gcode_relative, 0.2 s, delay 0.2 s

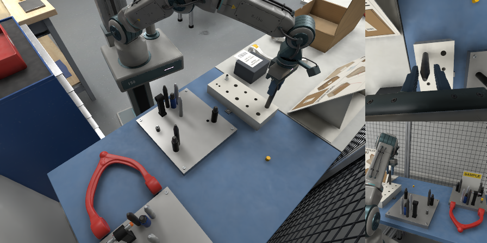R 611 362 154, 0 0 -100, 20 -98 0, 30. Camera 934 -162 711, -53 24 -81, 47 88 -4

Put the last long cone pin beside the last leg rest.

G91 G1 X0.0 Y0.0 Z0.0 A0.0 B0.0 C0.0 S0.5
